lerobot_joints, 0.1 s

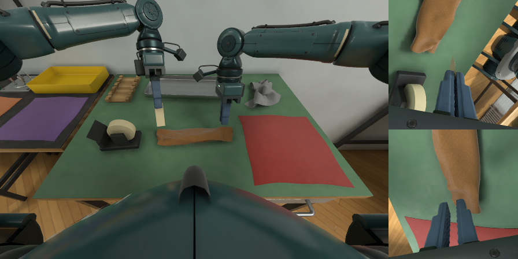R joints 104 26 -105 90 119 -91 -33, 421 -95 904, -33 -1 -94, 94 5 -33, 11. L joints 104 25 -101 78 132 -106 -15, 419 105 969, -54 -5 -84, -79 -32 53, 1. Torso joints 304. Base. Head 0 50. Camera 106 0 1227, 64 0 -77, 0 -100 0
{"right_j1.pos": 103.9, "right_j2.pos": 25.6, "right_j3.pos": -105.4, "right_j4.pos": 89.8, "right_j5.pos": 119.3, "right_j6.pos": -90.8, "right_j7.pos": -32.8, "right_grip.pos": 10, "left_j1.pos": 104.3, "left_j2.pos": 24.5, "left_j3.pos": -100.6, "left_j4.pos": 78.0, "left_j5.pos": 132.2, "left_j6.pos": -105.7, "left_j7.pos": -15.0, "left_grip.pos": 1, "t1.pos": 303.6, "forward.pos": 0.0, "left.pos": 0.0, "turn_left.pos": 0.0, "pan.pos": 0.0, "tilt.pos": 50.0}

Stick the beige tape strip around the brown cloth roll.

{"right_j1.pos": 106.7, "right_j2.pos": 27.4, "right_j3.pos": -105.0, "right_j4.pos": 98.3, "right_j5.pos": 114.3, "right_j6.pos": -86.1, "right_j7.pos": -27.0, "right_grip.pos": 10, "left_j1.pos": 100.8, "left_j2.pos": 19.6, "left_j3.pos": -99.7, "left_j4.pos": 71.2, "left_j5.pos": 133.1, "left_j6.pos": -109.1, "left_j7.pos": -21.0, "left_grip.pos": 0, "t1.pos": 303.6, "forward.pos": -0.1, "left.pos": 0.0, "turn_left.pos": 0.0, "pan.pos": 0.2, "tilt.pos": 49.9}
